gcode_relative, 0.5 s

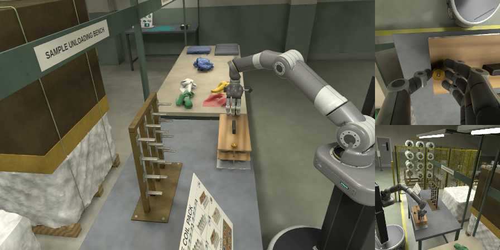R 236 -678 156, 4 7 -100, 52 85 8, 27, tips 0 -24 175, 30 23 177, 0 27 178, -30 23 177. Base. Camera 895 624 902, -23 -84 -50, -95 29 -5

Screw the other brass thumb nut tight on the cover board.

G91 G1 X-2.5 Y3.4 Z0.0 A0.3 B-0.2 C-55.0 S10.4
M100 (thumb) 0.0 6.7 -2.2
M100 (index) 0.0 -6.8 -1.8
M100 (middle) 0.0 -8.6 -2.6
M100 (ring) 0.0 -6.8 -1.8
